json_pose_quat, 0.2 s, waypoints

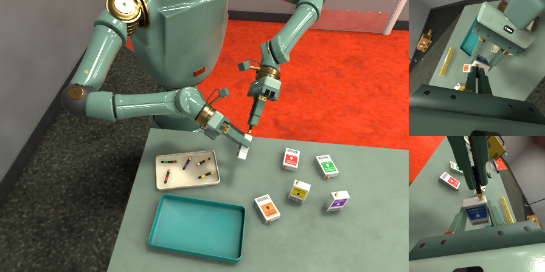R 584 -173 119, 86 36 -37, 49 -38 78, 44. L 566 -130 167, 39 -70 -59, -66 24 -72, 6. Camera 942 -617 791, -51 42 -75, 63 78 1
{"right": {"position": [0.584, -0.173, 0.119], "rotation": [0.168, 0.632, 0.532, 0.538], "gripper": 0.044}, "left": {"position": [0.566, -0.130, 0.167], "rotation": [0.006, -0.420, 0.787, -0.451], "gripper": 0.006}}

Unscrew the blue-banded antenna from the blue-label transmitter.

{"right": {"position": [0.585, -0.173, 0.117], "rotation": [0.170, 0.634, 0.531, 0.536], "gripper": 0.034}, "left": {"position": [0.566, -0.130, 0.169], "rotation": [-0.104, -0.598, 0.662, -0.440], "gripper": 0.000}}
